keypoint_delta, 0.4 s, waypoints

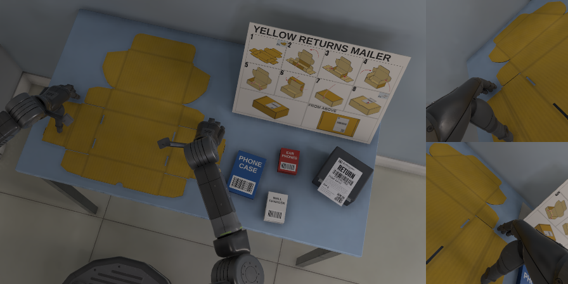R -20 1279 426, -2 100 -9, 19 9 98, 96, tips 15 -12 123, 21 106 124, 4 106 125, -13 107 122, -28 104 102. L -427 1278 528, -2 100 -8, -29 -8 -95, 96, tips 15 12 123, 21 -106 124, 4 -106 125, -13 -107 122, -28 -104 102. Base. Camera 2082, 1 95 32, 100 -1 0

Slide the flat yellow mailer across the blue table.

R500505500t500500500 L501505500 B500500500
